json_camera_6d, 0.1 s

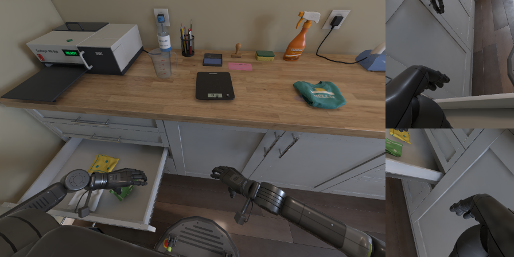R 127 243 620, -10 52 85, -65 -68 34, 96, tips 15 -12 123, 21 104 125, 4 106 125, -13 107 122, -28 104 103. L -268 262 639, 11 58 81, -93 35 -12, 96, tips 15 13 123, 21 -105 124, 3 -106 126, -13 -107 122, -28 -104 102. Base. Head 14 46. Camera 1323, -2 -63 -78
{"right": {"position": [0.127, 0.243, 0.620], "rotation": [-0.751, 0.520, -0.407, -0.652, -0.679, 0.338], "gripper": 0.096, "thumb": [0.015, -0.012, 0.123], "index": [0.021, 0.104, 0.125], "middle": [0.004, 0.106, 0.125], "ring": [-0.013, 0.107, 0.122], "little": [-0.028, 0.104, 0.103]}, "left": {"position": [-0.268, 0.262, 0.639], "rotation": [0.353, 0.738, -0.575, -0.929, 0.349, -0.123], "gripper": 0.096, "thumb": [0.015, 0.013, 0.123], "index": [0.021, -0.105, 0.124], "middle": [0.003, -0.106, 0.126], "ring": [-0.013, -0.107, 0.122], "little": [-0.028, -0.104, 0.102]}, "base": [0.000, 0.000, 0.000], "head": [0.244, 0.804]}

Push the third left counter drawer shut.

{"right": {"position": [0.143, 0.242, 0.606], "rotation": [-0.768, 0.505, -0.393, -0.633, -0.692, 0.348], "gripper": 0.096, "thumb": [0.015, -0.012, 0.124], "index": [0.021, 0.106, 0.124], "middle": [0.004, 0.106, 0.125], "ring": [-0.013, 0.107, 0.122], "little": [-0.028, 0.104, 0.103]}, "left": {"position": [-0.291, 0.274, 0.628], "rotation": [0.465, 0.694, -0.550, -0.877, 0.445, -0.180], "gripper": 0.096, "thumb": [0.015, 0.012, 0.123], "index": [0.021, -0.106, 0.124], "middle": [0.004, -0.105, 0.126], "ring": [-0.013, -0.106, 0.122], "little": [-0.028, -0.105, 0.102]}, "base": [0.000, 0.000, 0.000], "head": [0.244, 0.804]}
